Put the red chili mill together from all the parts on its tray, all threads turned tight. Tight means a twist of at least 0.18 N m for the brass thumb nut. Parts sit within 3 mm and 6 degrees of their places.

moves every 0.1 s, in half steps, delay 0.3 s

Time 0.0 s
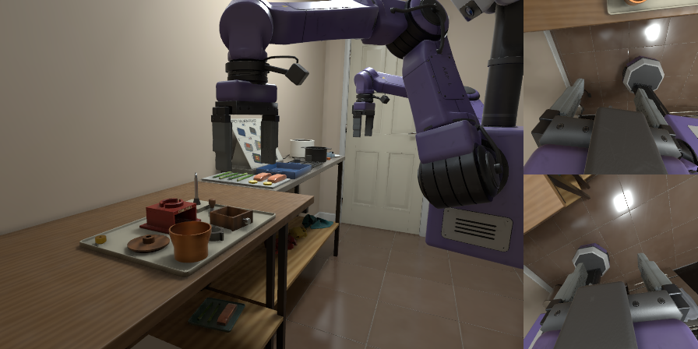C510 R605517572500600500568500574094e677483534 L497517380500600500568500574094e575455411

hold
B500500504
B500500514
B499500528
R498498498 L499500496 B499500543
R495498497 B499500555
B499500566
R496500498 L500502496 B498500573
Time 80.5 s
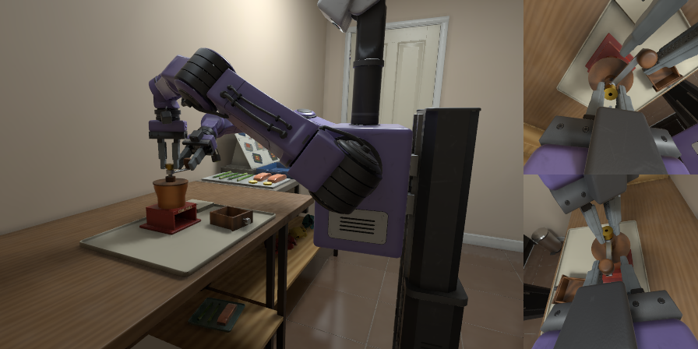C510 R445535487469554422407500537035e542503555 L439534472500600500599500483024e477483397

L499500498499654498500e478544494
L500500500500654500500
L502500499500654500500
L502500499500654500500e482544499
L502500499500654500500
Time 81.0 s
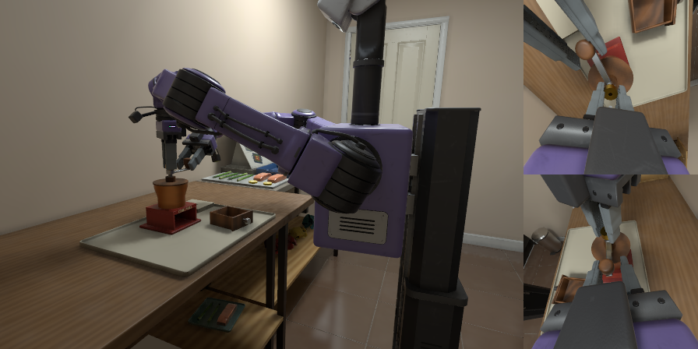C510 R445535487469554422407500537035e542503555 L439534472500600500527500404024e472491396

L500500500500654500500e484550504
L500500500500654500500
L500500500499654498500e491550510
L500500500499652498500
L500500500500644500500
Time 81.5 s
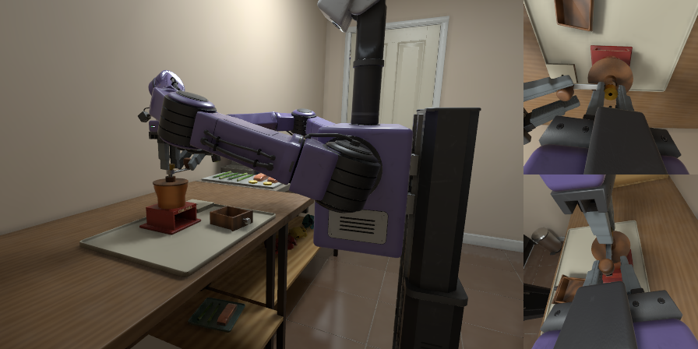C510 R445535487469554422407500537035e542503555 L439534472499600500433500426024e469499396

L500500500500604500500
hold
L502500499500518500500
hold
hold
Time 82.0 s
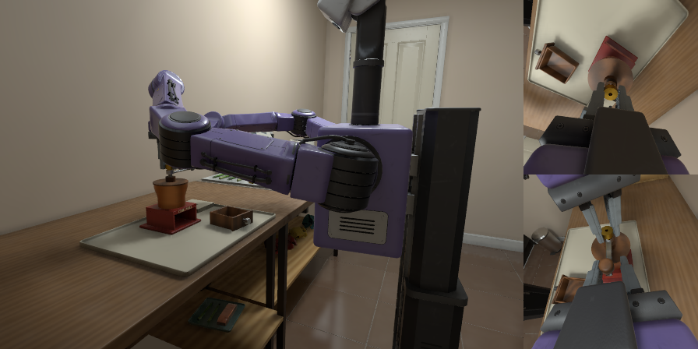C510 R445535487469554422407500537035e542503555 L439534472500600500401500515024e468507398

L500500500500450500511e501492497
L500500500500400500500
L500500500500360500500
L500500500500350500500e508456488
L499498498502348499500
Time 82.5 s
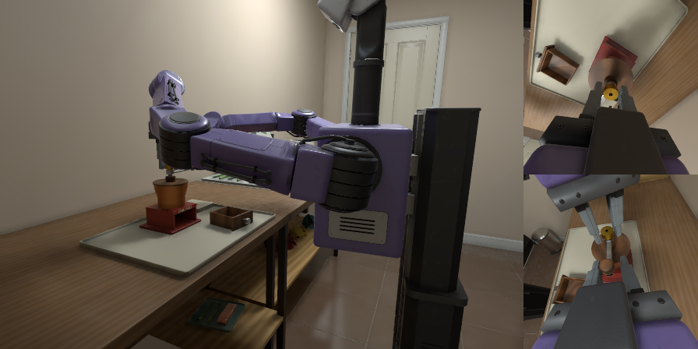C510 R445535487469554422407500537035e542503555 L439534472500600500400500506036e468508398

L499498498502346499500
L499498498500346500500e514456492
L500500500500346500500
L503500501500348500500
L501500502500348500500e519460499
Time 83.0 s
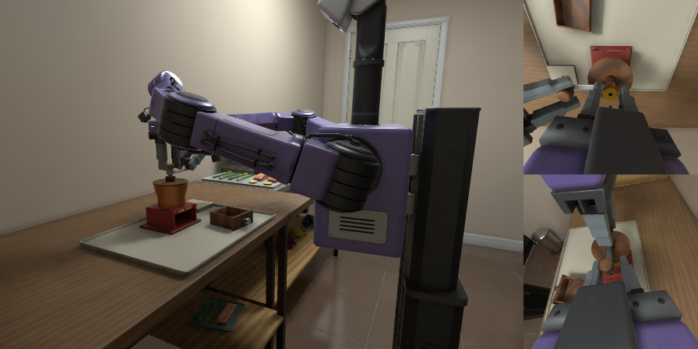C510 R445535487469554422407500537035e542503555 L439534472500600500459500409035e470497396

L500498500500348500500
L500498500500346500500
L499500498500346500500e522462506
L502500499500346500500
L502500499500348500500
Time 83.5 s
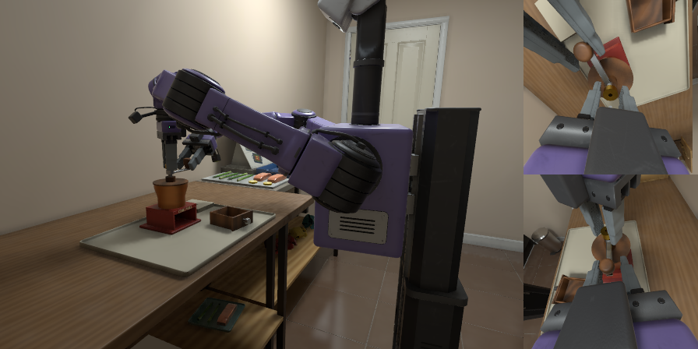C510 R445535487469554422407500537035e542503555 L439534472500600500554500416035e473490396

L500498500500348500500e527464513
L500498500500348500500
L500498500500346500500
L499500498500346500500e531470518
L499500498500346500500
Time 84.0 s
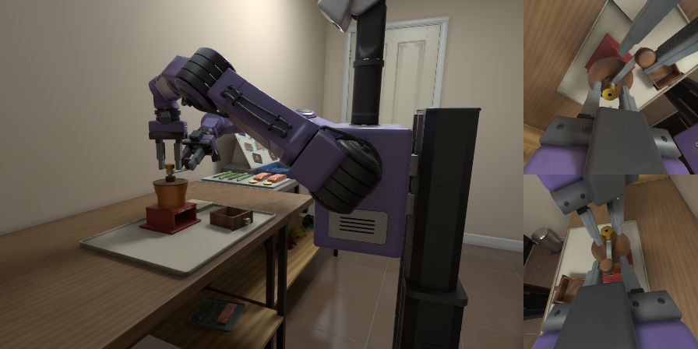C510 R445535487469554422407500537035e542503555 L439534472500600500599500512035e478481398

L500500500500348500500
L500498500500348500500e533476523
L500498500500348500500
L500500500500346500500
L500500500500346500500
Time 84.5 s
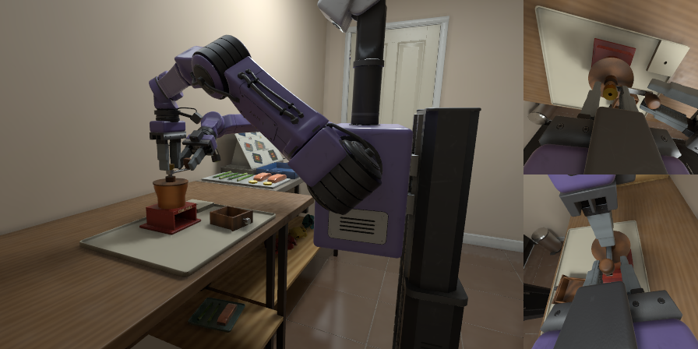C510 R445535487469554422407500537035e542503555 L439534472500600500532500595035e485475402

L500500500501354502500e531486524
L500498500501396502500
hold
hold
hold
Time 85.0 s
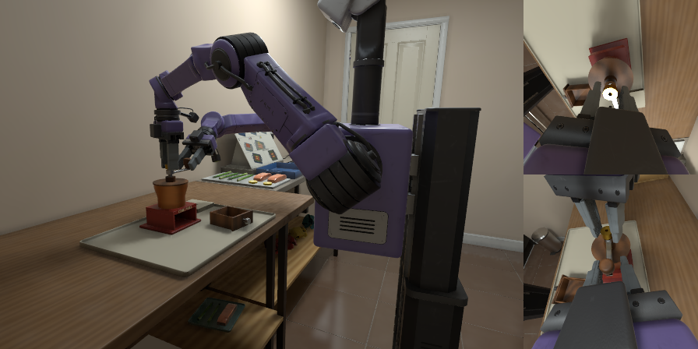C510 R445535487469554422407500537035e542503555 L439534472500600500430500572035e492471408

L500500500500500500500
hold
hold
L499500498500500500465
hold
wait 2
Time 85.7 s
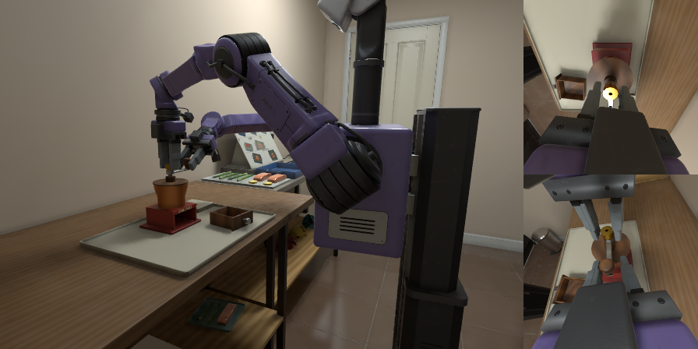C510 R445535487469554422407500537035e542503555 L439534472500600500421500561035e494470409

L502500499500508500500
L502500499500548500500
L502500499500596500500
L500500500499632498500
L500500500499646498500
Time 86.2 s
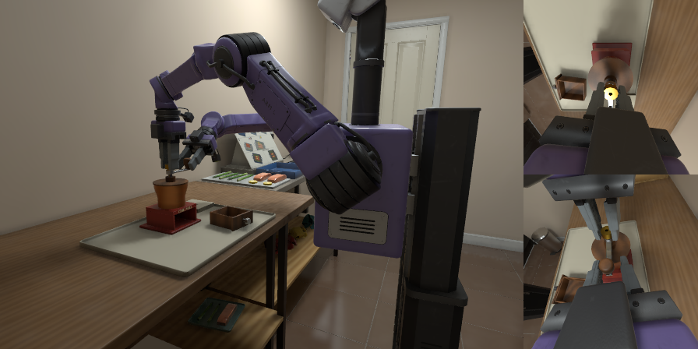C510 R445535487469554422407500537035e542503555 L439534472500600500422499563024e493470409

L500500500500648500500e463522472
L500500500500644500500
L500500500500616500500
L499500498500586500500
L500500500500562500500
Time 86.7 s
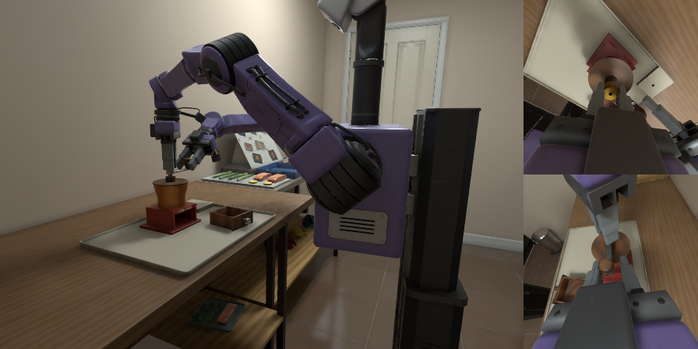C510 R445535487469554422407500537035e542503555 L439534472500600500505500600024e488473405

L500500500500552500500
L500500500500550500500
L500500500500550500500
L500500500500552500500e485512489
L502500499500556500500
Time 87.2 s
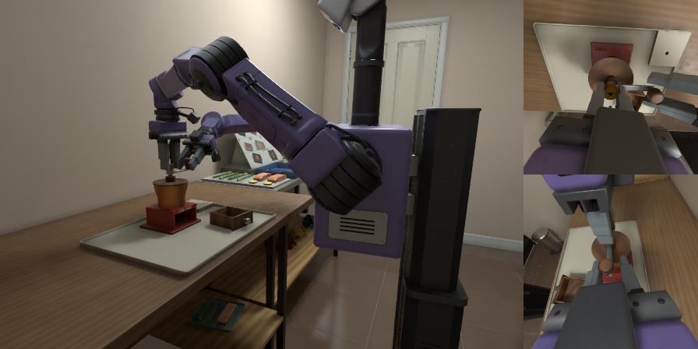C510 R445535487469554422407500537035e542503555 L439534472500600500563500578024e484476401

L500500500500558500500
L500500500500560500500
L500500500500560500500
L500500500500558500500
L500500500500546500500
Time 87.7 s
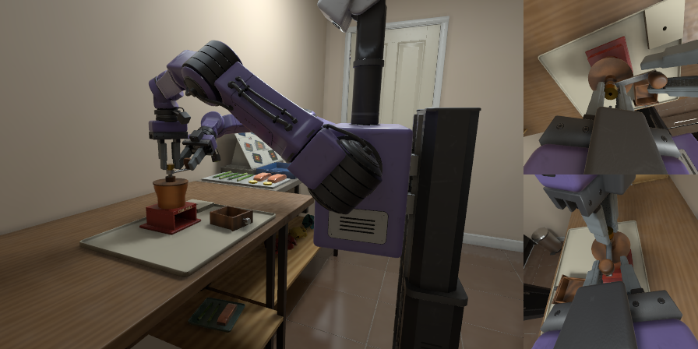C510 R445535487469554422407500537035e542503555 L439534472500600500589500546024e481478399

L500500500500534500500
R500500500 L500500500500498500500
hold
hold
hold
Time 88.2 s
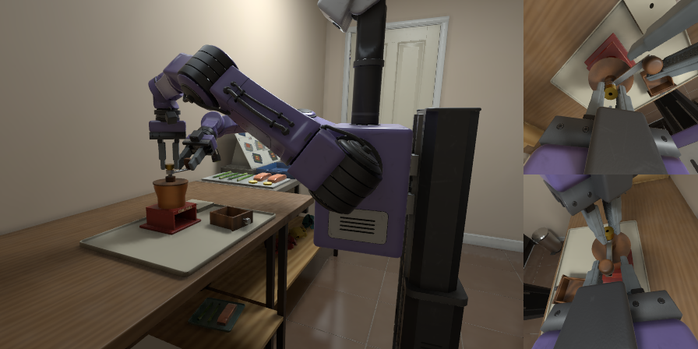C510 R445535487469554422407500537035e542503555 L439534472500600500598500518024e479480399

hold
L499500498500522500500
L500500500500544500500
L500500500500564500500
L500500500500570500500e484520493
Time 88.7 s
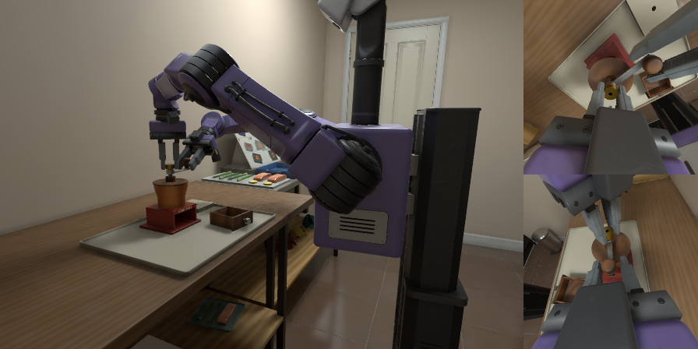C510 R445535487469554422407500537035e542503555 L439534472500600500597500524024e480480399

L502500499500572500500
L502500499500570500500
L502500499500552500500
hold
hold
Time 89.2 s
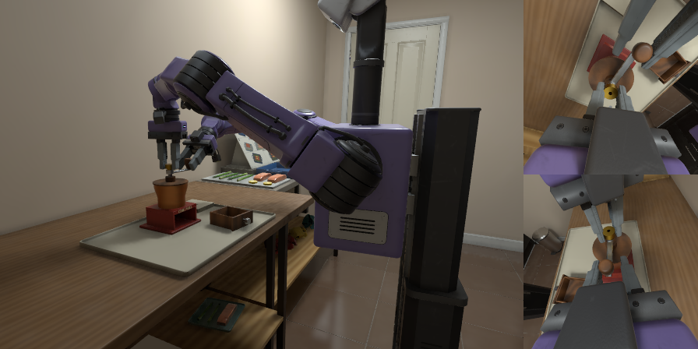C510 R445535487469554422407500537036e543503555 L438534472500600500598500481025e478482398

hold
hold
L503500501500488500500
L503500501500476500500
L503500501500476500500
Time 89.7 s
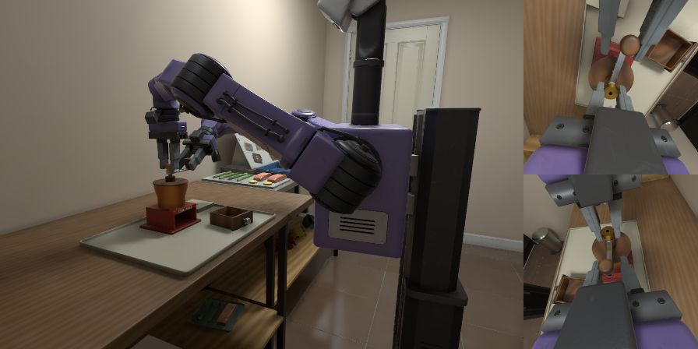C510 R445535487469554422407500537035e543503555 L438534472500600500593500464025e477484397

L500500500502490499500
L500500500501524497500
L500500500501552497500e487518495
L500500500500552500500
L500500500500532500500
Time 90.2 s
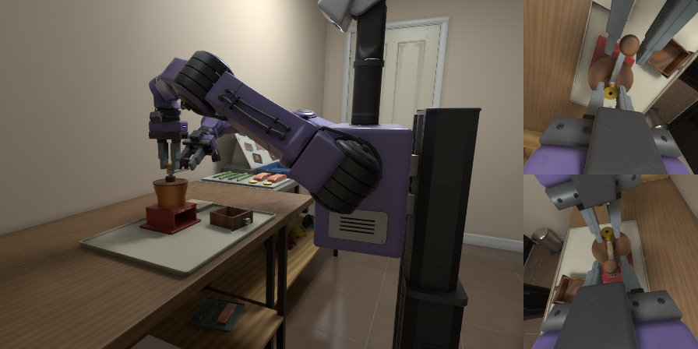C510 R445535487469554422407500537035e542503555 L439534472499600500596500474025e477483398

hold
hold
hold
L500500500500526500500
L502500499500554500500
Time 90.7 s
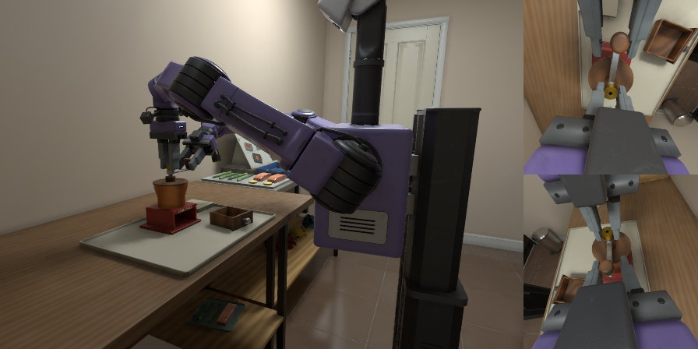C510 R445535487469554422407500537035e542503555 L439534472500600500587500451025e476485397

L502500499500574500500
L502500499500580500500e485524495
L500500500500580500500
L500500500500580500500
L500500500500582500500
L502500499500578500500
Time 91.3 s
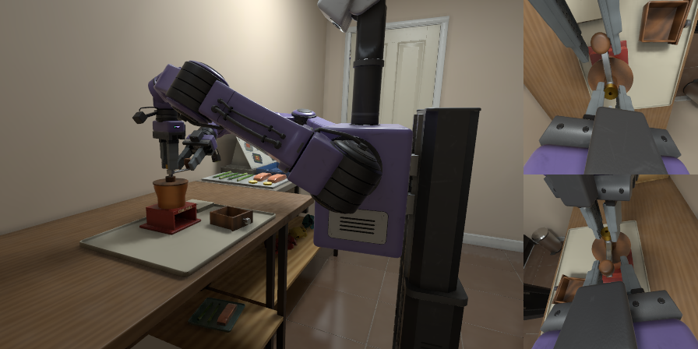C510 R445535487469554422407500537035e543503555 L439534472500600500565500424025e474487396

L502500499500556500500
hold
hold
hold
hold
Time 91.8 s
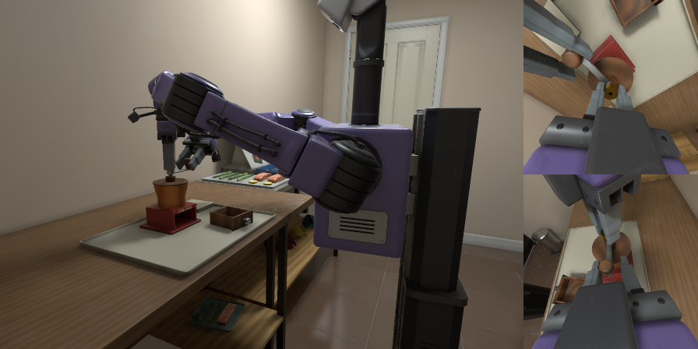C510 R445535487469554422407500537035e543503555 L439534472500600500513500401024e472491396

L500500500500500500518
hold
hold
hold
R504492509 L502484499
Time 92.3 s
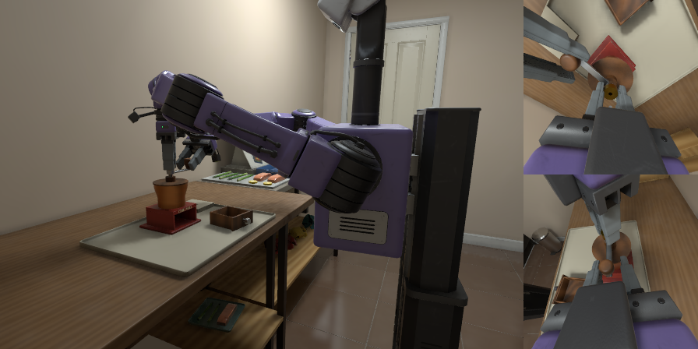C510 R445535487469554422407500537035e542503555 L439534472500600500511500401042e472492396

R511480526 L502458499e507488508
R520472548509498501500 L514440497501492502500
R527470565525494498500 L534440495503474503500
R530478574549486497500 L555462493507448506496
R531486576569478495500 L565492491510422509500
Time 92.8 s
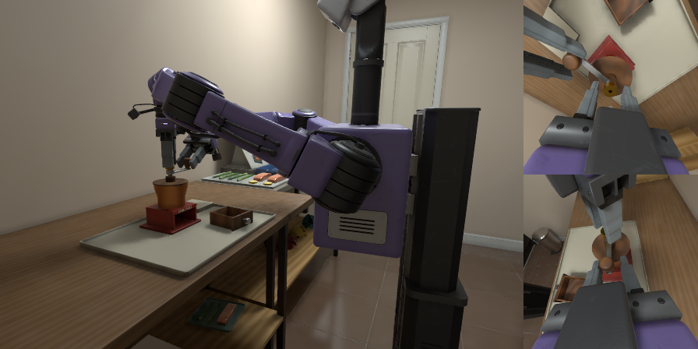C510 R446533490469554422407500537035e543502555 L439530472500600500511500401042e473491396

R531494576585472491500 L571522488515406511500e515458436
R530496578592468486500 L577542488519396509500e517460435
R531494580590466483500 L585550487523394508500e523460439
R530490578585466480500 L590554487524394505500e532452450
R528490568574468480500 L592554486526394505500e540448460
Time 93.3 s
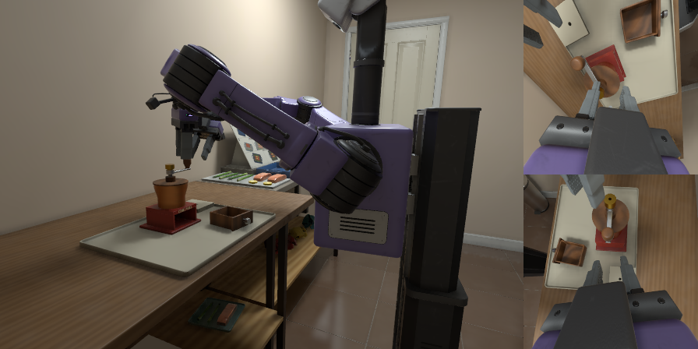C510 R452530505479582447403490522035e546492552 L450527471492600505554508416038e476482389

R522490554558474483500 L592554486529394501500e547446472
R515494537540482486500 L592554486532396500500e555444482
L592554488534396499500e564440493
L592554488536398498500e574436506
L592554488539398495500
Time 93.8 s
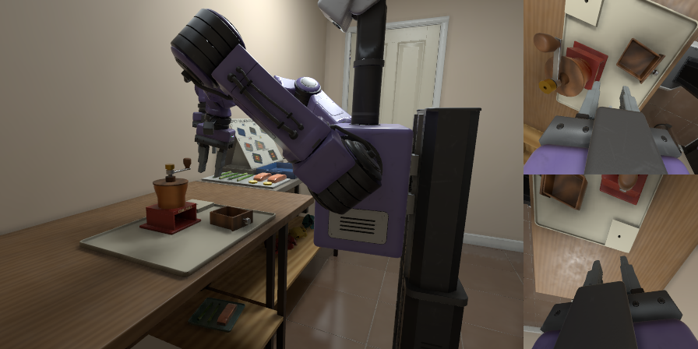C510 R458528520499600496400498495035e541476538 L471539468479597514597522489038e485469378

L586552489541400494500e583444522
R500500500 L577548488544402491500e559464523
L565546489539416490500e530484525
L553548491529440492500e510496529
L537552496517464495500e492508533
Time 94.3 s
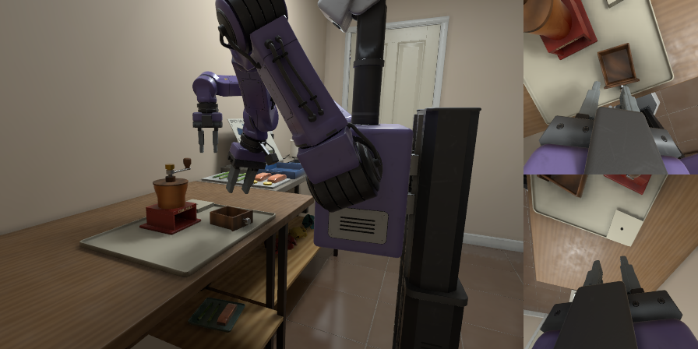C510 R458528521500600500400500493035e541475536 L488549465469593521582515556038e499458380

L524556496e485514537
L513546499e487512531
Le493506520
L502510499
hold
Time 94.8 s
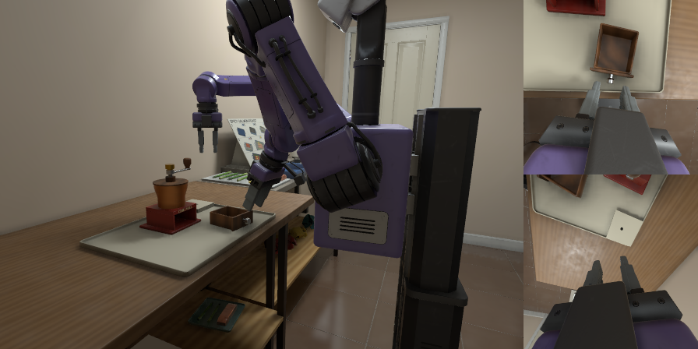C510 R458528521500600500400500493035e541475536 L497561464464590524557501582038e501458388

hold
hold
L490522506
L481546512
L477560514e486520549
L479554513
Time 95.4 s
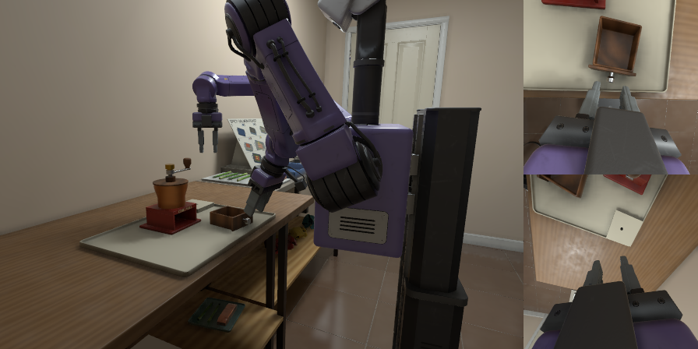C510 R458528521500600500400500493035e541475536 L498562464464590525557500582038e501458389

L486534508
hold
L500504500
hold
hold
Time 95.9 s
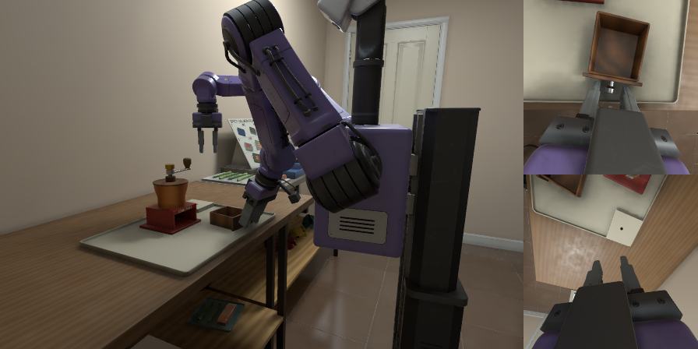C510 R458528521500600500400500493035e541475536 L494572466464590524557500582038e499461397

L500500500500502500462
hold
hold
hold
L497496499
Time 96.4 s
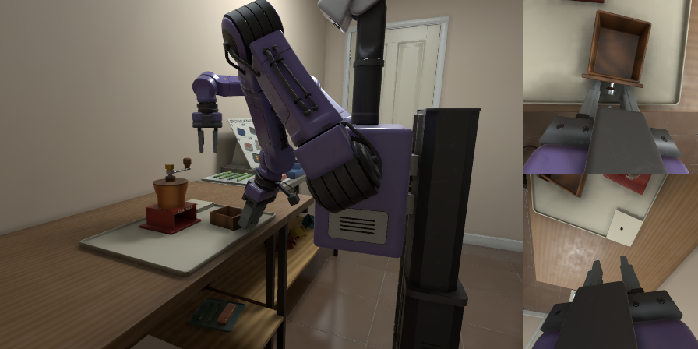C510 R458528521500600500400500493035e541475536 L494573466464590525557500582028e499461398

L487482490500496500500
L471470477500492500500
L440476453500484500500e488494438
L414492433500478500500e480500435
L412504432500476500500e479504444
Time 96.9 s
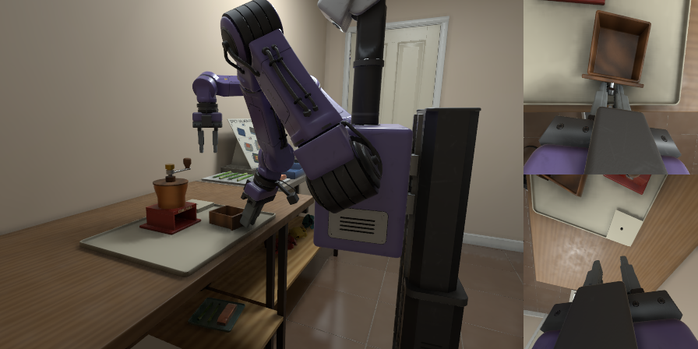C510 R458528521500600500400500493035e541475536 L493571466464590525557500582016e498461396

L430508444500480500500e485504459
L459506467e493504477
Le498502490
hold
L500498500
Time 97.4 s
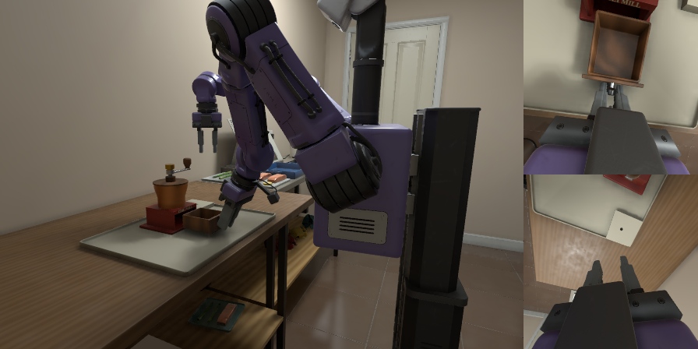C510 R458528521500600500400500493035e541475536 L477570453462590519545500589016e495461383

hold
hold
L496498502
L493498505501502502500
L490500506
L488500507
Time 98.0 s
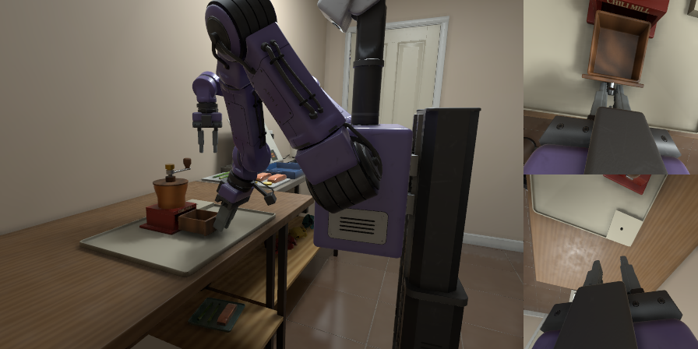C510 R458528521500600500400500493035e541475536 L476570453462590519544500590016e495461383

L487500505
L487498505
hold
hold
hold
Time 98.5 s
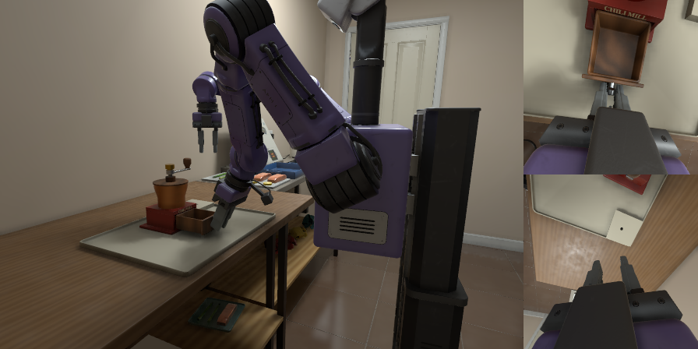C510 R458528521500600500400500493035e541475536 L474570454461590520545500589016e494462383

L500500500
hold
L496500502
L480500510
L461500520e477518507
L443500530e469524508
L434500534e465528510
L437500530e472526511
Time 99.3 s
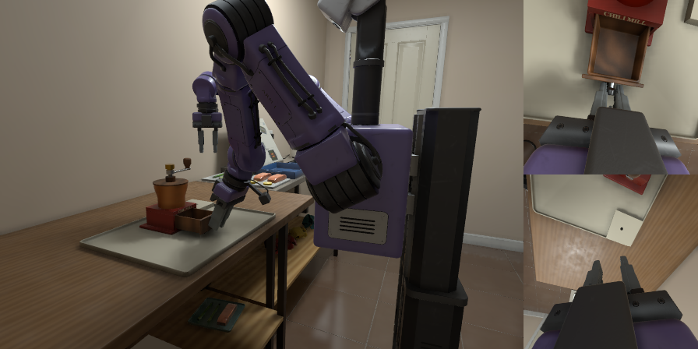C510 R458528521500600500400500493035e541475536 L472570455461590520545500589016e493462383

L444500527e477524512
L457500522
L468500517
L477500512
L480498510
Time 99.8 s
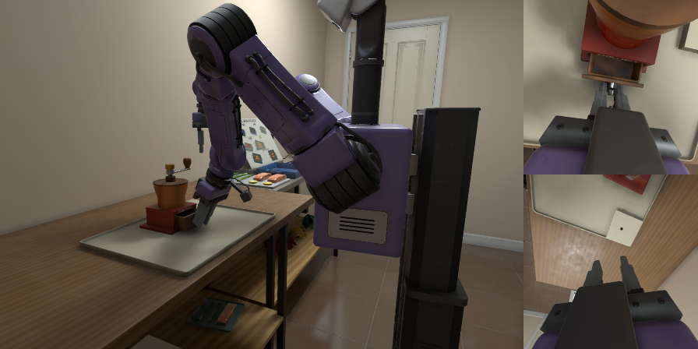C510 R458528521500600500400500493035e541475536 L460570461461590519545500589016e487468385

L487498505
hold
L498500501
hold
hold
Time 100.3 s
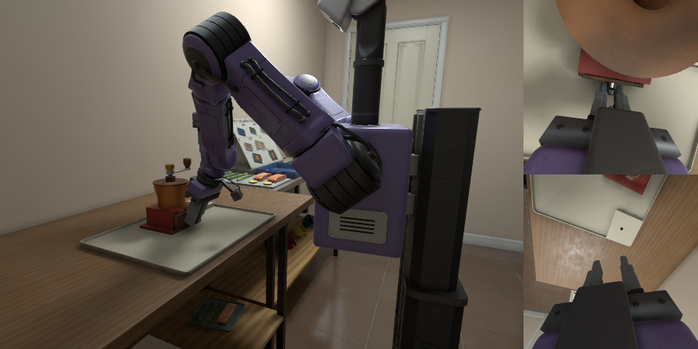C510 R458528521500600500400500493035e541475536 L454570464461590520545500589016e485470387

L498500501500500500518
hold
hold
hold
L506488498
L514468492
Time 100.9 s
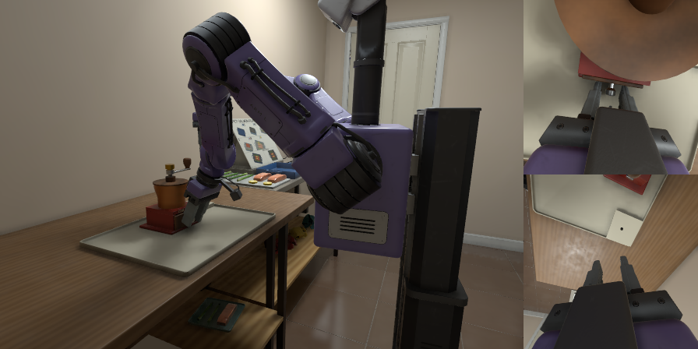C510 R458528521500600500400500493035e541475536 L454570464461590520545500589034e485470387

L521444472e522474452
L524424443e530468414
L521414414e536472382
L518410395e545480361
L515412390e548498353
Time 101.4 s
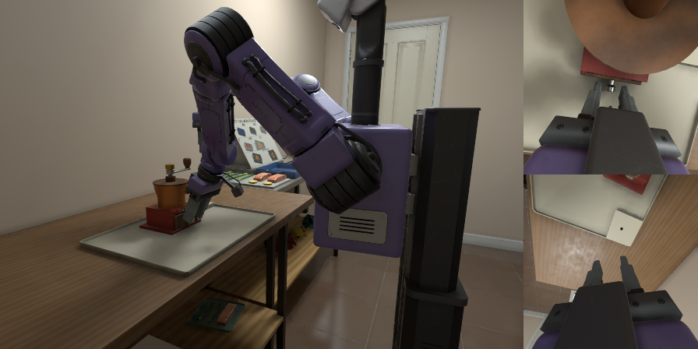C510 R458528521500600500400500493035e541475536 L456566463461590520545500589034e487468384

L516416392e537526349
L513428406e519550362
L511442426e505558390
L506464450e499548429
L502482473
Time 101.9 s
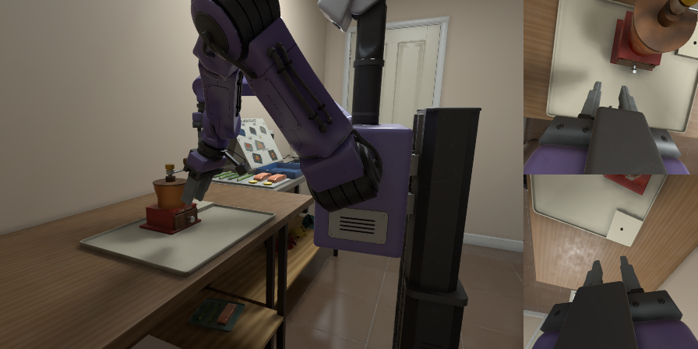C510 R458528521500600500400500493035e541475536 L460546441461590520545500589034e496468350

hold
L499498498
hold
hold
L500500500
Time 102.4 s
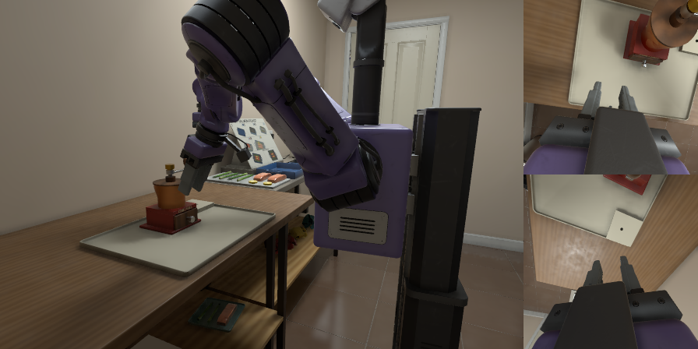C510 R458528521500600500400500493035e541475536 L461540432461590520545500589034e496474340

hold
hold
hold
hold
hold
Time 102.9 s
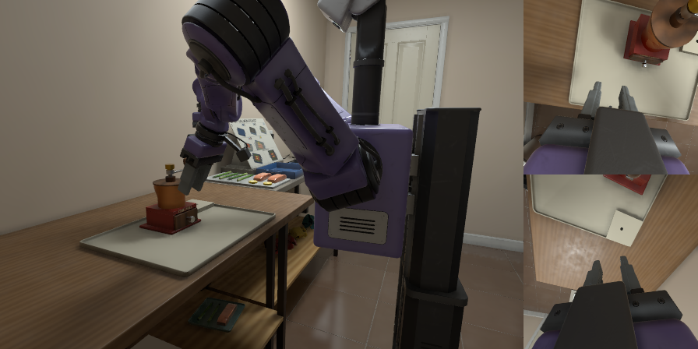C510 R458528521500600500400500493035e541475536 L461540432461590520545500589034e496474340

hold
hold
hold
hold
hold
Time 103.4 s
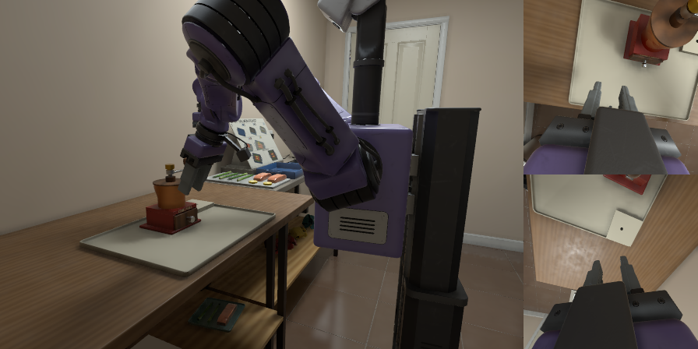C510 R458528521500600500400500493035e541475536 L461540432461590520545500589034e496474340

done
